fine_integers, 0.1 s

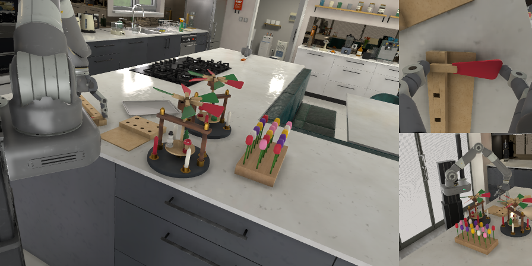R 270 478 45, 5 -25 -97, -100 -7 -4, 116, tips 0 -71 176, 30 121 160, 0 68 178, -30 124 157. Base. Camera -23 -698 569, 56 71 -43, 82 -56 14
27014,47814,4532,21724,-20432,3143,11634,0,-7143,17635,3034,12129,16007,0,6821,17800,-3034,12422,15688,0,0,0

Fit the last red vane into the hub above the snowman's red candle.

27027,47798,4511,21718,-20427,3135,9840,0,-5902,17781,3034,11552,16429,0,4260,17846,-3034,11758,16254,3,0,2
